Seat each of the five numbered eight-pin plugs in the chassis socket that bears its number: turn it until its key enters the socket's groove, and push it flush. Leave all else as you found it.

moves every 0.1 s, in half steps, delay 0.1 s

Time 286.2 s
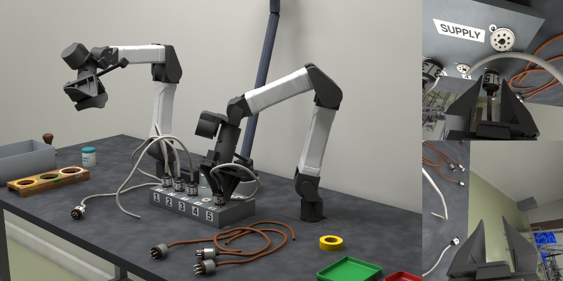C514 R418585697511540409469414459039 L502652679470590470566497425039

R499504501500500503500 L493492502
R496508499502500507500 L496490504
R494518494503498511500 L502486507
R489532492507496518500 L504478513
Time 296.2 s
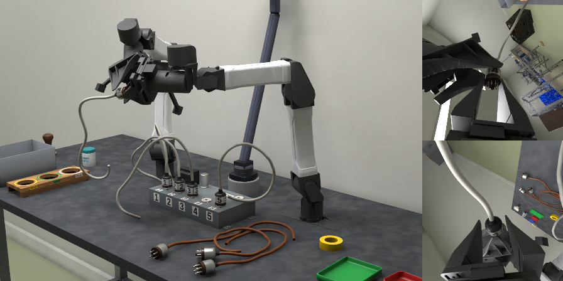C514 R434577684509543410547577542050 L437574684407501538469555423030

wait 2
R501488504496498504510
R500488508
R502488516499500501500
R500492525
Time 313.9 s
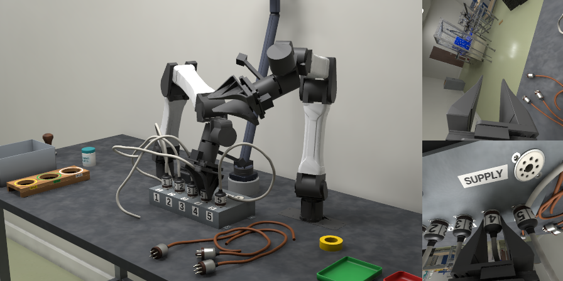C514 R491652689472592473572501430031 L495574628410540480529587540038

R497490494497504500508
R499496496499502501500
R500496494
R500494497
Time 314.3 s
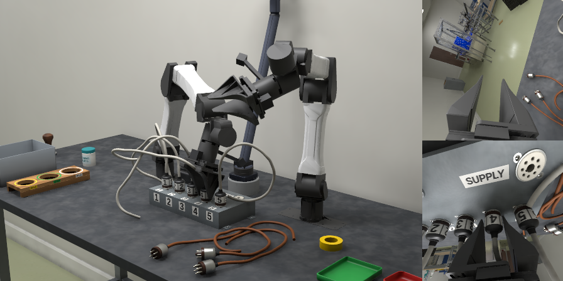C514 R491653690472592474572502430039 L495574628410540480529587540038

R503490500
R509484508500502500500
R516474515501502499500
R524446524497500497500
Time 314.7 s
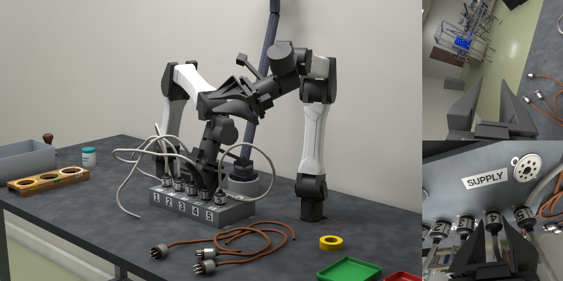C514 R492651691471592474571502430039 L495574628410540480529587540038

R534414528493496493500
R531384522484494490500
R523370517479492488500
R516376518477492486500
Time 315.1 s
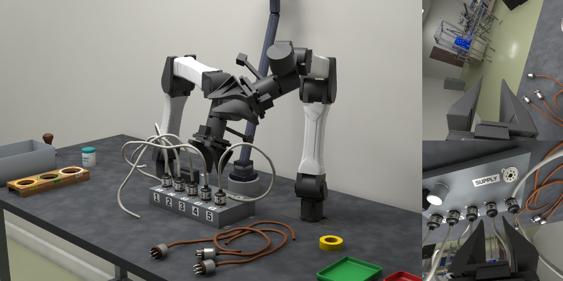C514 R498633695477592468573494432039 L495574628410540480529587540038

R512394522480492489500
R507422521486494492500
R503448517491496494500
R500472508
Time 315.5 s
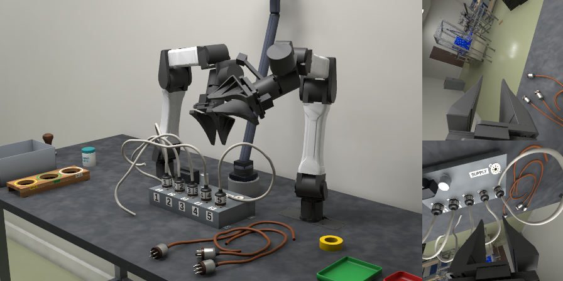C514 R501615699485588456575481437039 L495574628410540480529587540038

hold
hold
hold
hold
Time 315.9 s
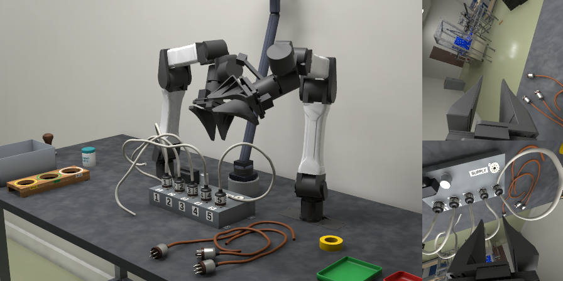C514 R500613699486588455575480437039 L495574628410540480529587540038

hold
hold
hold
hold
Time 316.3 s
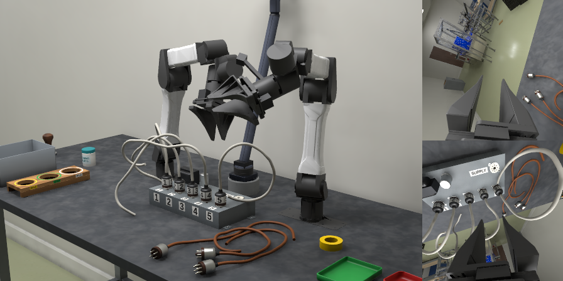C514 R500613699486588455575480437039 L495574628410540480529587540038

hold
hold
hold
hold
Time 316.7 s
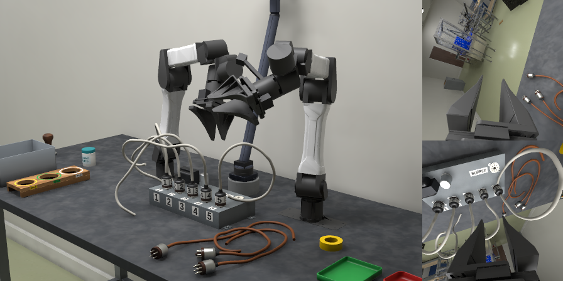C514 R500613699486588455575480437039 L495574628410540480529587540038

hold
hold
hold
hold
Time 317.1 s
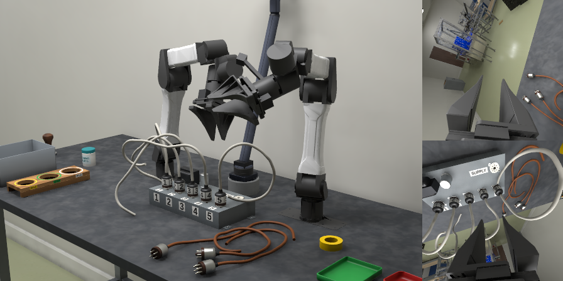C514 R500613699486588455575480437039 L495574628410540480529587540038

done
